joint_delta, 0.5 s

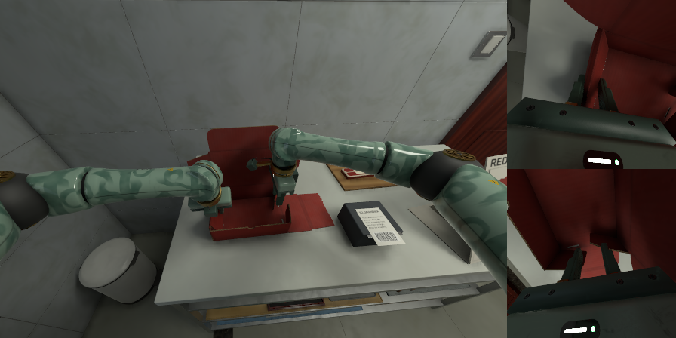R joints 91 28 -88 92 113 -105 4, 527 -113 883, 4 0 -100, 100 6 4, 34. L joints 92 27 -99 104 89 -93 113, 513 90 849, 30 2 -95, 5 -100 0, 25. Torso joints 273. Base. Head -4 41. Camera 172 -6 1316, 75 -6 -66, -8 -100 0

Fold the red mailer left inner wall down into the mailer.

R485491495471514500480498 L467489472505394507550483 T498 B500500501
